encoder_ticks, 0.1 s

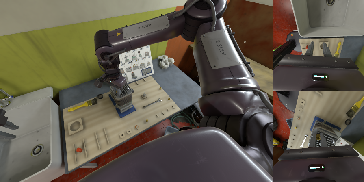R joints 114 27 -115 101 -72 18 41, 479 -103 1040, 0 0 -100, 85 53 0, 12. L joints 132 57 -138 100 -75 19 29, 477 363 1053, 0 0 -100, 99 -13 0, 30. Torso joints 793. Base. Head -28 52. Camera 122 -32 1497, 54 -29 -79, -47 -88 0
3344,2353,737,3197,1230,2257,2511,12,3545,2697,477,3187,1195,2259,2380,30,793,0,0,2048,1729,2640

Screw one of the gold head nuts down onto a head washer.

3357,2353,724,3203,1241,2263,2834,0,3546,2697,478,3188,1194,2260,2381,30,793,0,0,2048,1729,2640
